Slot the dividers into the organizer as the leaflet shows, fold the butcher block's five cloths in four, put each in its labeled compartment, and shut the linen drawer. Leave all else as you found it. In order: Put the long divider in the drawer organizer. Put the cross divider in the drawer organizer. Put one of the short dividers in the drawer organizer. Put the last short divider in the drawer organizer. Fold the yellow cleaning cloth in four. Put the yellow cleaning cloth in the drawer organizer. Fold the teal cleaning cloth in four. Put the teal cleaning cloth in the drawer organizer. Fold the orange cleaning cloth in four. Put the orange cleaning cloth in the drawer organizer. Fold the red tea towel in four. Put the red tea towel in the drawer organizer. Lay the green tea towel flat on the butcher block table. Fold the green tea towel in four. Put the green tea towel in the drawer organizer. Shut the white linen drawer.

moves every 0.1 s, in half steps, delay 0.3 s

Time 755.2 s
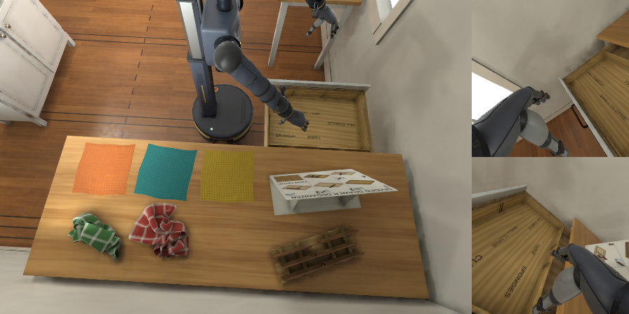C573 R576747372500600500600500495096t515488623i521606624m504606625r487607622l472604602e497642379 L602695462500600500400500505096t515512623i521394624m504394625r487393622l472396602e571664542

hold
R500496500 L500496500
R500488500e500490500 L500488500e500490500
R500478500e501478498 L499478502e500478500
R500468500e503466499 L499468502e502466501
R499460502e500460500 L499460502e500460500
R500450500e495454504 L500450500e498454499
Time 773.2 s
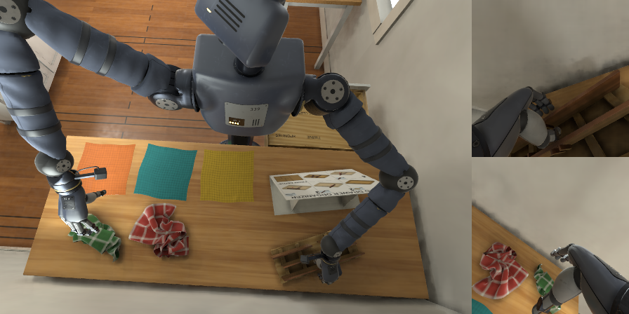C573 R395675260500600500495500400096t515488623i521606624m504606625r487607622l472604602e401570339 L591750206500600500471500596036t515479624i521428625m504427625r488427622l472425609e624656283

L500500500
hold
hold
hold
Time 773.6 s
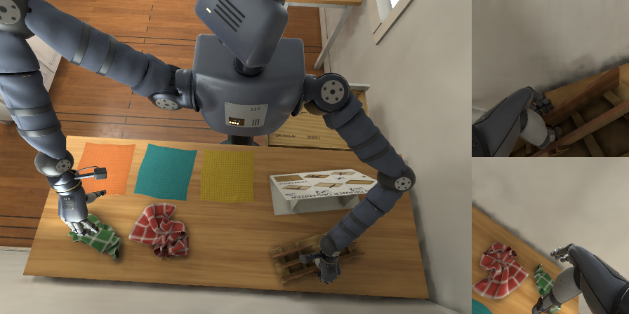C573 R395675260500600500495500400096t515488623i521606624m504606625r487607622l472604602e401570339 L591752206500600500471500596036t515479624i521428625m504427625r488427622l472425609e623658283

Lt500496500i500504500m500505500r500505500l500504500
hold
Lt500496500i500504500m500505500r500505500l500505500
Lt500497500i500504500m500505500r500505500l500505500
Lt500497500i500504500m500505500r500505500l500505500
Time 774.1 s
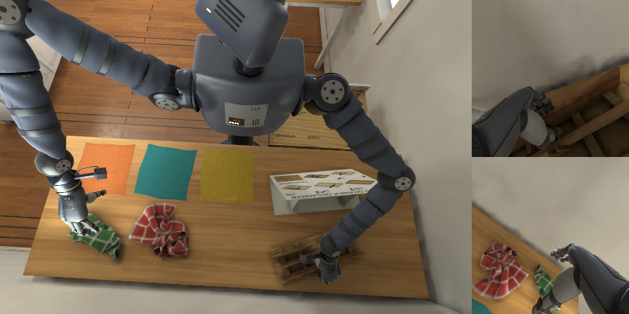C573 R395675260500600500495500400096t515488623i521606624m504606625r487607622l472604602e401570339 L591752206500600500471500596035t515478624i521429625m504428625r488428622l472426609e623657283

Li500504500m500505500r500505500l500506500
Lt500497500i500505500m500505500r500505500l500506500
Lt500497500i500505500m500505500r500505500l500506500
Lt500497500i500505500m500505500r500505500l500506500
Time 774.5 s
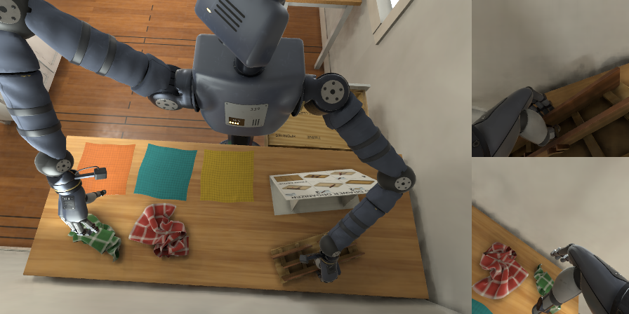C573 R395675260500600500495500400096t515488623i521606624m504606625r487607622l472604602e401570339 L591752206500600500471500596023t515473624i521435625m504436625r488436622l472433609e623657283

Lt499496500i500505500m500505500r500505500l500506500
Lt499496500i500505500m500505500r500505500l501506500
Lt500496500i500505500m500505500r500505500l501505500
Lt500496500i500505500m500505500r500505500
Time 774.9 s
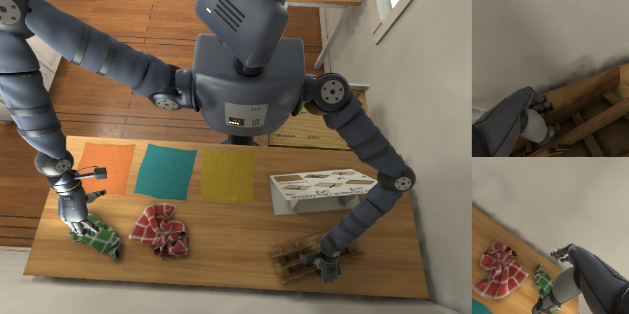C573 R395675260500600500495500400096t515488623i521606624m504606625r487607622l472604602e401570339 L591752206500600500471500596014t516470624i521441625m504442625r488442622l472441610e623657283

Lt500496500i500505500
Lt501495499i500503499m500502499r500505500l500504500
Lt502480493i499509496m500505497r500503498
Lt504468485i499515492m501508495r501505497
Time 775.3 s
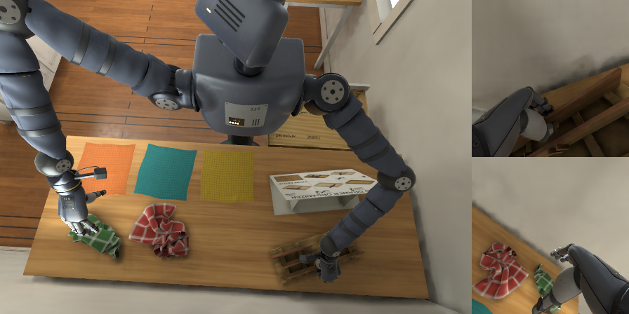C573 R395675260500600500495500400096t515488623i521606624m504606625r487607622l472604602e401570339 L591752206500600500471500596005t515466624i521446626m504447626r488447622l473446610e623657283

Lt505464481i499517491m501509494r501506497
Lt505464481i497518491m501511494r501505498l501503499
Lt504465482m500510495
Lm500511495r501506497
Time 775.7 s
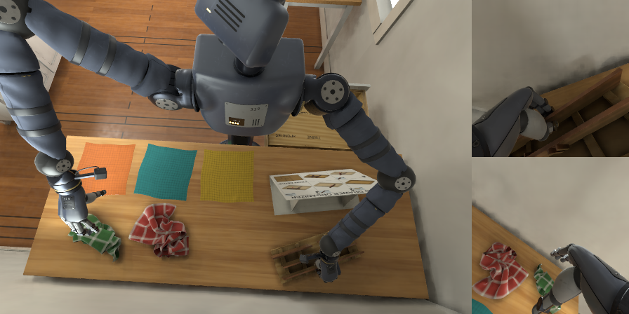C573 R395675260500600500495500400096t515488623i521606624m504606625r487607622l472604602e401570339 L591752206500600500471500596000t515464624i524449625m505448625r487449622l473450610e623657283

hold
hold
hold
hold
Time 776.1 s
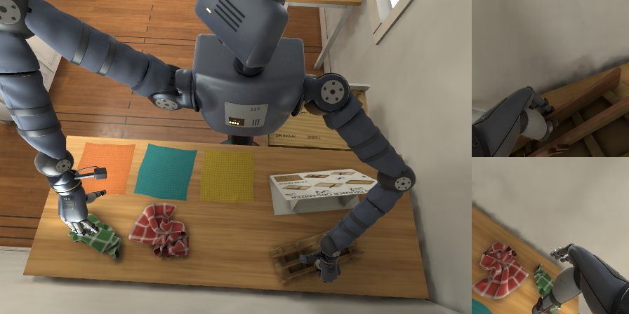C573 R395675260500600500495500400096t515488623i521606624m504606625r487607622l472604602e401570339 L591752206500600500472500596000t515464624i522449625m505449625r487449622l472450610e623657283

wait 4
Ll502503499
hold
hold
L502486501
L502470501
L500458500
L500450500e513468502
L500440500
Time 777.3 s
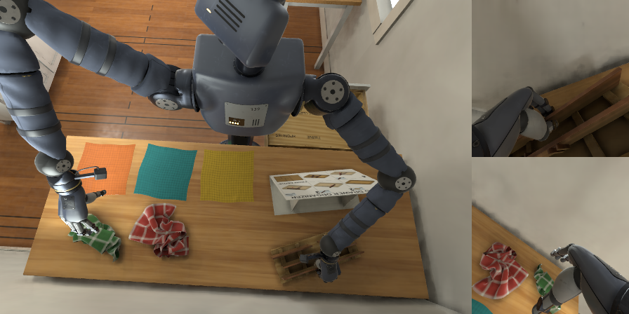C573 R395675260500600500495500400096t515488623i521606624m504606625r487607622l472604602e401570339 L591751206500600500472500596000t515464624i522449625m505449625r487449622l472450610e624657283

L500430500
L500420500
L502412501
L503408502502498501500
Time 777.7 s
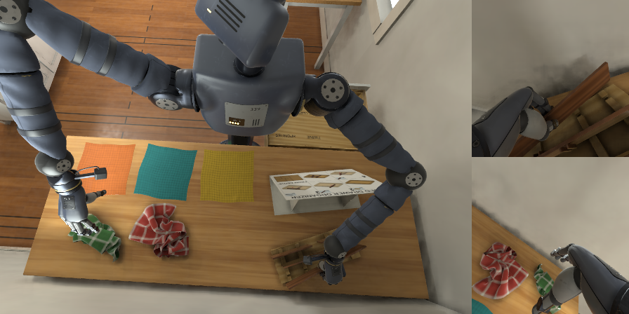C573 R395675260500600500495500400096t515488623i521606624m504606625r487607622l472604602e401570339 L591741206500600500471500596000t516463624i522448625m505449625r487451621l474453609e627651284

L504404505502496501500e517454514
L507402507500494500500
L509402508500492500500
L508404510500490500500t502466482i498520490r501502499l499500500
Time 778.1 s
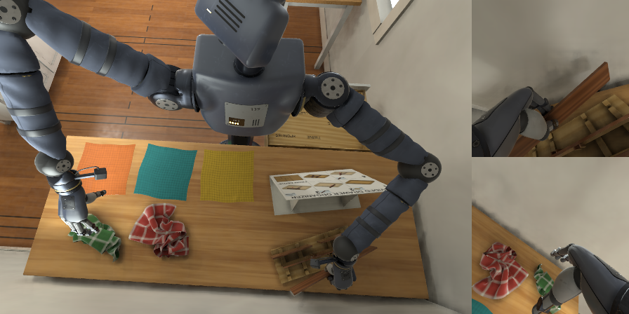C573 R395675260500600500495500400096t515488623i521606624m504606625r487607622l472604602e401570339 L592720206499600500470500595000t516463624i522448625m505449625r487451621l474453609e633641289

L508406510501492498500
L509414508503492499500
L507422507502492501500
L506432506500494500500e503474507
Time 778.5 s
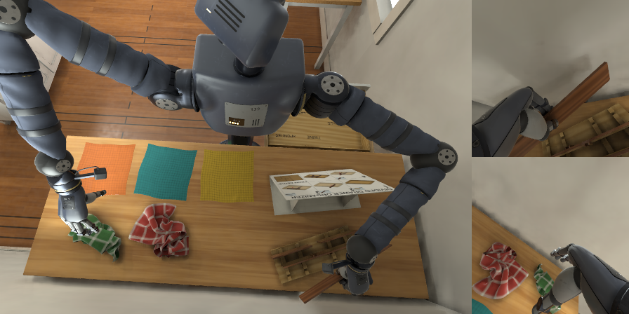C573 R395675260500600500495500400096t515488623i521606624m504606625r487607622l472604602e401570339 L593702208499600499465500594000t516463623i521448625m505449625r488451621l474453609e636635292

L506442506500496500500
L504452505500496500500
L504460505500496500500
L501478503
